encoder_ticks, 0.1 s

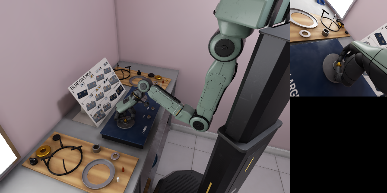R joints -28 -3 117 23 -85 -36, 411 285 68, 0 0 -100, 37 93 0, 8, tips 21 37 128, 27 74 131, 8 53 85, -13 50 75. Torso joints 687. Base. Camera -322 630 865, 66 -44 -61, -54 -84 1
1729,2017,3375,2313,1085,1633,8,21,37,128,27,74,131,8,53,85,-13,50,75,687,0,0,2048

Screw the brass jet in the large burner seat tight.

1729,2017,3375,2313,1085,1633,3,9,40,128,37,69,131,8,53,85,-13,50,75,687,0,0,2048
